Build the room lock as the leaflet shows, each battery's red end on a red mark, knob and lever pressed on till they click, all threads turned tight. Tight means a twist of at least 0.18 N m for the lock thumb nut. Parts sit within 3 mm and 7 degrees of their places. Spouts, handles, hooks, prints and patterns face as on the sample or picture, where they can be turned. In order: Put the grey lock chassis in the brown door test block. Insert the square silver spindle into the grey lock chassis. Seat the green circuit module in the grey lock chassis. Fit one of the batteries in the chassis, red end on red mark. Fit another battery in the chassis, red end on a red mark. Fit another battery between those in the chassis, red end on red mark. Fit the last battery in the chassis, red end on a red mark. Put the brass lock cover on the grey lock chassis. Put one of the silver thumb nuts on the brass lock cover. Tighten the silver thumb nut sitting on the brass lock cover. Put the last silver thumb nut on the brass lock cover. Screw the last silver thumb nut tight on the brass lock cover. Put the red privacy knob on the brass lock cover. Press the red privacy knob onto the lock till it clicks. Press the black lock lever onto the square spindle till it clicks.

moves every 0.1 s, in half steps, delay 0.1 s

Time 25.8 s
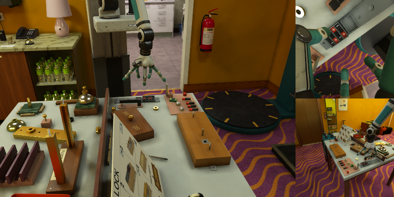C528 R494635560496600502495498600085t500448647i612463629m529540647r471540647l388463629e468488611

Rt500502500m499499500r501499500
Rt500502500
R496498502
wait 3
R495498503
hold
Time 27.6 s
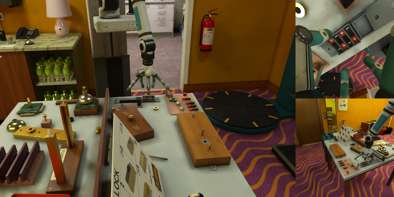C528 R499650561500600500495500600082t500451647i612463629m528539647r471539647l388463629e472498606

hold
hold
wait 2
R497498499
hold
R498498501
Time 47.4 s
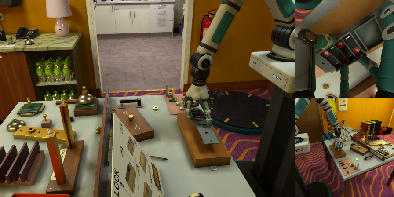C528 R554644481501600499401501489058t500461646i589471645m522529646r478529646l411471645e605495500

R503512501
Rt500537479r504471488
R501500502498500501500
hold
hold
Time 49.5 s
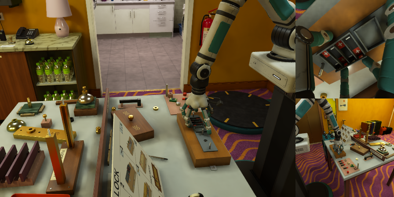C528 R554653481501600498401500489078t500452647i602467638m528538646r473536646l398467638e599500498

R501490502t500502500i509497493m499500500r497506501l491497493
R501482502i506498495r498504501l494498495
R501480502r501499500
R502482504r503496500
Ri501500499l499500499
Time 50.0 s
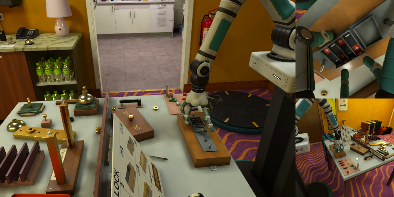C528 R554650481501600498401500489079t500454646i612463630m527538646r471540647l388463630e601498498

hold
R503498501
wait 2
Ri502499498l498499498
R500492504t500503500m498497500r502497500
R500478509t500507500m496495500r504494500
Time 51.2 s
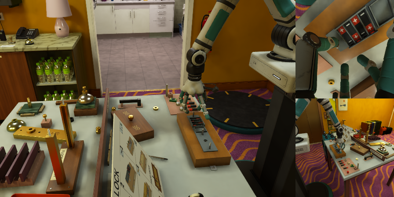C528 R550641497501600498401501489044t500471647i611464631m518525647r482525647l389464631e604493508

R471476602t500505500m497496500r503495500
R471478602t500505500m497496500r503495500
R471482602t500503499m498497499r502497499
R471484604t500510495i499500501m494492496r506492495l501500501
R471486604t500501500i501499498m499498500r501499500l499499498
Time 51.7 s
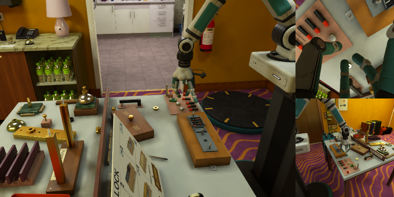C528 R542636521500600499401500488028t500479646i611464631m513518646r487518646l389464631e604493519

R471486602t500503499i501500499m498497499r502497499l499500499
R471488602503498501500t500496503i502499498m502502502r498503502l498499498
R471490602m501501501r499502501
R471492604i504499497l496499497
R471496602t500499500
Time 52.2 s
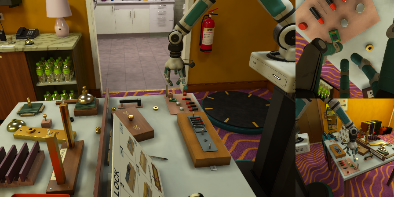C528 R533633552500600499401500487025t500479647i612463630m512517646r488517646l388463630e601497534

R472500600i501500499l499500499
R478508581
R486514555
R492514530
R499506512503500501500
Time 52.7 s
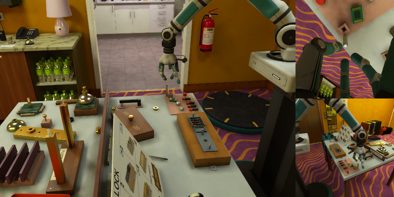C528 R527636571500600499401500487025t500479646i613463629m512517646r488517646l387463629e597504543

R503500501
hold
hold
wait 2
R501498497
hold
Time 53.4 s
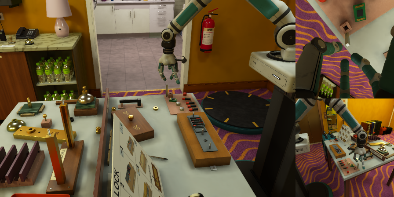C528 R527636571500600500401500487025t500479646i613463629m512517646r488517646l387463629e597504543

hold
hold
R503512496500498500500
R501526493
R501532493
R500528496t500501500m499499500r500499500
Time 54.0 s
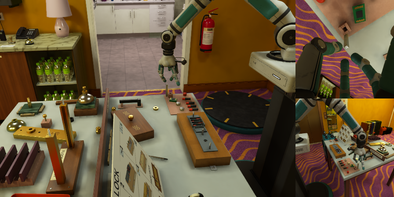C528 R527639570500600500401500486025t500479646i613463629m512517646r488517646l387463629e595506543

R503524496m499500500
R502520499t500504499i497501502m498497499r502497499l503501502
R503518501t500501500i500500499m500499500r501500500l500500499
R503516501i501500499l499500499
R502508499t500503499i500500501m499498499r501498499l500500501
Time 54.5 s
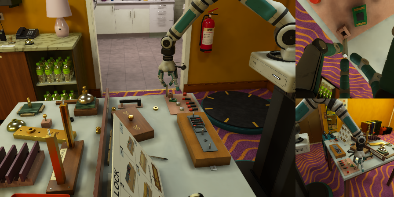C528 R527646570500600500401500486021t500482646i611464630m511515646r489515646l389464630e592510544

Rt500500501i501500500m500500501r500500501l499500500
R502498499500498500500t500501500m499500500r500499500
Rt500503499i498501502m498498499r502497499l502501502
Rt500503500i500499500m499498500r501498500l500499500
Rt500504501i500500499m498497501r502497501l500500499
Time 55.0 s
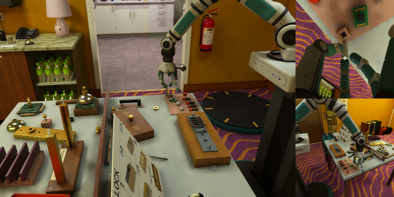C528 R527647570500600500401500485019t500483646i612464630m510514646r489514646l388464630e592510544

Rt500503501m498497501r502497501
Rt500505500i501500499m497496500r503496500l499500499
Rt500505500m497495500r503495500
Rt500505500m497495500r503495500
Rt500503498m498498498r502498498
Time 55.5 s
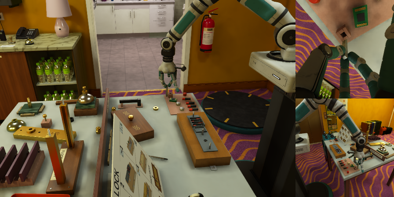C528 R527647570500600500401500485009t500489647i610464632m508510647r492511647l390464632e592510544

Rt500506495i499500500m496496495r504496495l501500500
Ri496501503l504501503
R502494499i495502504m497496497r503496497l505502504
R502484499i497501502l503501502
R503472501
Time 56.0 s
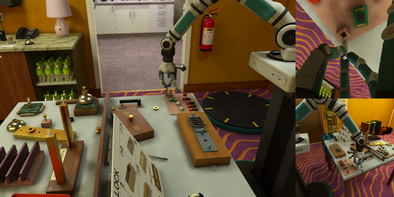C528 R527647570500600500401500485008t500490646i604466637m507510646r493510646l396466637e592510544

R501460502t500504498i501499499l499499499
R502454499
R502458499
R502470499
R502484499
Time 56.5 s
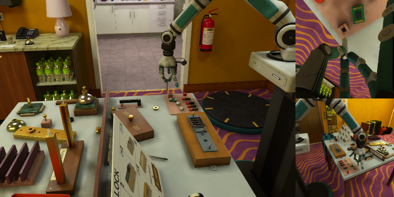C528 R527638570500600500401500485008t500489646i599467640m507510646r492510646l401467640e596505543

hold
hold
R506490484500494500500
R512480464500486500500
R519472436501478502500
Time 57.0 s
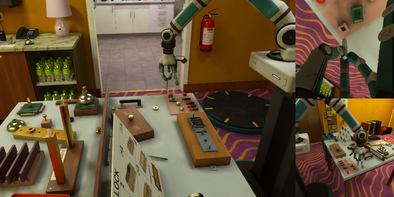C528 R527635568501600500401501484008t500489646i599467640m507510646r492510646l401467640e597503542

R524472416501470502500
R527474403500466500500
R528476400499464498500
R528478400499464498500
R528480400500464500500
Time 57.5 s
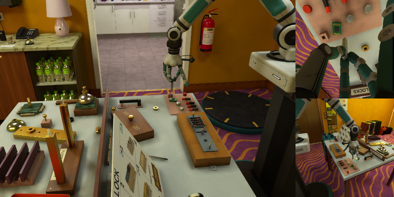C528 R534628543500600501411500454008t500489646i599467640m507510646r492510646l401467640e605492528

R529480402500464500500
R529482402498464501500
R528484400497464499500
R528486400499462498500
R529486402500462500500
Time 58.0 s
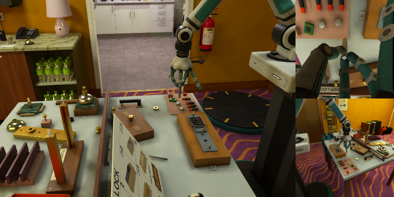C528 R541624519500600501429500430008t500489646i599467640m507510646r492510646l401467640e611488518

R527488403500464500500
R529490402499464498500
R527492401497464499500
R527494403498464501500
R529496402500464500500
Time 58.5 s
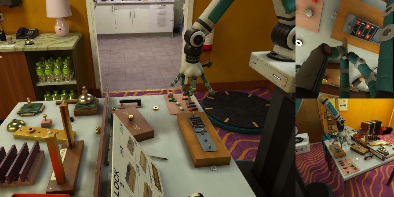C528 R548622489499600501461501408008t500489646i599467640m507510646r492510646l401467640e617485506

R529500402499464498500
R527504403499464498500
R527510403498464501500
R528518405498464501500
R525530413499468498500
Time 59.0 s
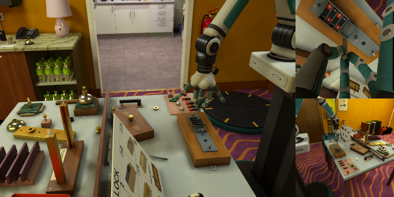C528 R556624462499600502494502400008t500489646i599467640m507510646r492510646l401467640e618488494

R522542425499472498500
R515546451498482501500
R508538479498492501500
R503520496
hold
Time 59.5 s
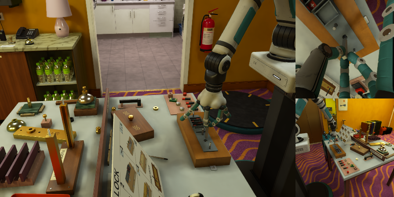C528 R559634447499600502512502401008t500489646i599467640m507510646r492510646l401467640e613494485

hold
hold
hold
hold
hold
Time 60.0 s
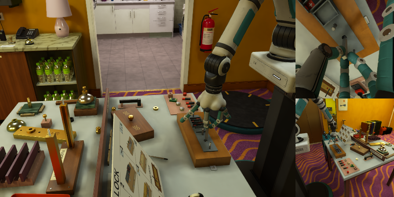C528 R560635447499600502512502401008t500489646i599467640m507510646r492510646l401467640e613494485

R503496505
hold
hold
R501498502
hold
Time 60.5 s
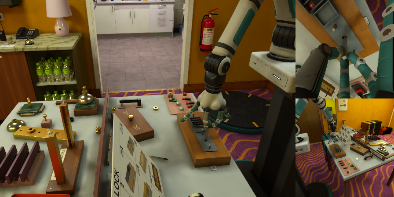C528 R560635448499600502512502401008t500489646i599467640m507510646r492510646l401467640e613494486

R501500502
R500506500502498499500
R500512500503498496500
R501514502t500505497i503500498r504497498l497500498
R502514504
R504516503
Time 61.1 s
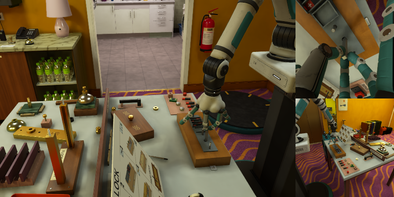C528 R559638447501600503513503401008t500489646i599468641m507510646r493510647l401468641e611496484

R503520501
R501524502
R501524502
R502518504
R501508502
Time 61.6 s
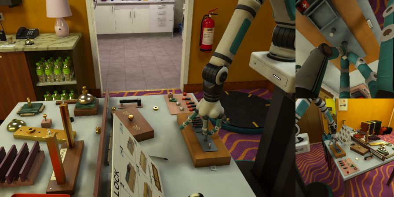C528 R559644447501600503513503401008t500489646i599468640m507510647r493510647l401468640e608500482

hold
hold
R504498503
hold
Rt500502499i501499499m498498499r502498499l499499499
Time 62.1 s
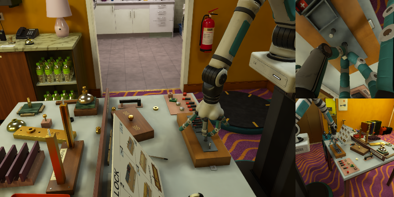C528 R559645447501600503513503401008t500489646i599468640m507510646r493510647l401468640e608500482

Rt500499500i501500500m500499500r501500500l499500500
Rm500501500r500501500
R501496502m501501500r499501500
R501488502m500500499r500500499
R501474502
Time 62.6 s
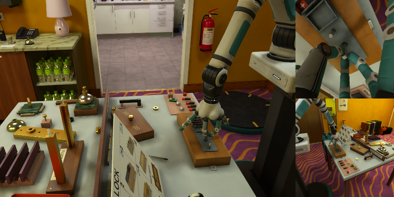C528 R559644447501600503513503401011t500488646i600468640m508511647r492511647l400468640e608499482

R500460513500502500500t500497500m502503500r498503500
R496452533498504501500t500491500i505498497m504506500r496506500l495498497
R489458561498506501500t500489500i508497493m506509500r494508500l492497493
R483472585500508500500t500488500i508497494m507510500r493509500l492497493
R479484601500510500500t500489500i504498496m507509500r493509500l496498496
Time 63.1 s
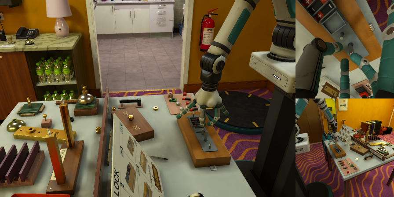C528 R557634459501600502508502400030t500477646i605466636m514519646r487518646l395466637e612492491

R479492605501510502500i504498497l496498496
R481500606501510502500i506498495
R480504604500512500500
R479506605500512500500
R479508605500510500500
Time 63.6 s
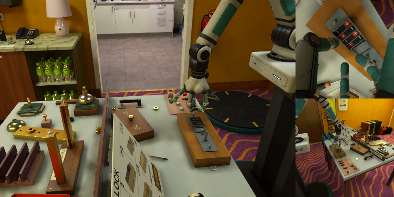C528 R551634484501600501499501400045t500469646i612464630m518524646r482525646l396466637e610490501

R480512604501510502500
R480514604501510502500i502499498
R480514604500510500500
R480514602500512500500
R480518602501512502500
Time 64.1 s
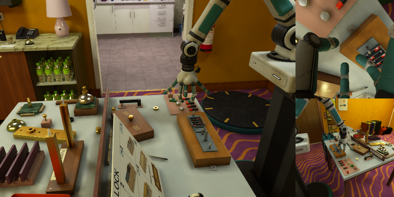C528 R545638512501600500489501401045t500469646i613463629m518525646r482525646l396466637e605492514

R480520602501510502500
R480522602500510500500
R480524602500510500500
R481526600501510502500
R482530594501510502500
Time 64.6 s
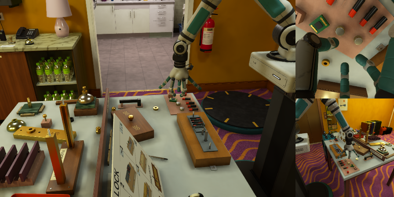C528 R539645543500600500479500402045t500469646i613463629m518525646r482525646l396466637e597500531

R486530577501508502500
R489528552500506500500
R495520527
R501510511
hold
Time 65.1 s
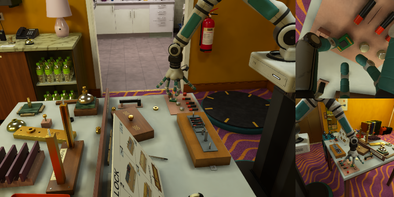C528 R536652555500600499474499403045t500469646i613463629m518525646r482525646l396466637e593506538

hold
hold
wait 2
R501498497
hold
hold
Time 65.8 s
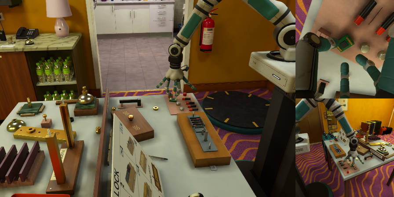C528 R536652555500600500474500403045t500469646i613463629m518525646r482525646l396466637e593506538

hold
R502512499t500502500m498498500r501498500l491497492
R502526499t500502499i499501501m499499499l492498493
R503532501t500501500m500500501r500500501
R501528502m500501500r500501500l496499496
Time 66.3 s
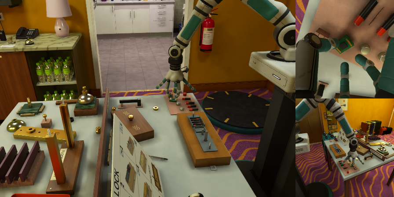C528 R536656555500600500474500403042t500471646i612464630m517523646r483523646l391465633e591509539

R503524501t500503499i499500501m498498499r502498499l497499497
R502520499t500500501i501499499m499499500r501499500l496499496
R502518499t500501500r501499500
R500516500t500504499i499500501m498497499r502497499l498499498
Rt500501500i500501500m501500500r500499500l496498496
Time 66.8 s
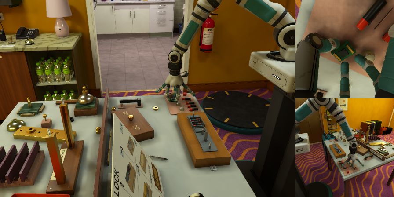C528 R536662555500600500474500403041t500472646i613463629m517523646r484523646l391465633e588513539

R503502501t500499501i500500499m501501501r499501501
hold
Rt500502500i502499498m499499501r501498500
Rt500505500m498497501r503496500
Rt500505500m498496500r503496500
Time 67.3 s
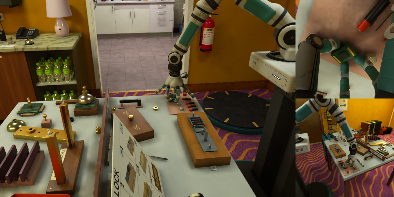C528 R536663555500600499474499403037t500474647i610464632m515522646r484522647l389464631e588514540

Rt500505500m497496500r503496500
Rt500501500m500499500r501499500
Rt500504498i501500499m498497498r502497498l499500499
Rt500507496i498501501m496494497r504494497l501501501
Rt500509495i495502504m495493496r505493496l505502504
R502494499i494502505l506502505
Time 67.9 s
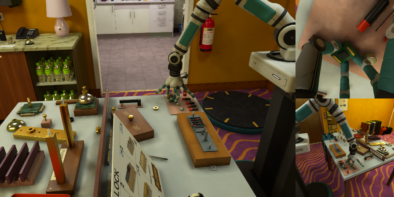C528 R536663555500600500474500403031t500477647i610465632m514519647r486519647l390464632e588514540

R502488499t500509496i496501503l505502504
R500480500i498501502l503501502
R501474502i499500501
R503472501
R502472499i499500500r504493497l498499499
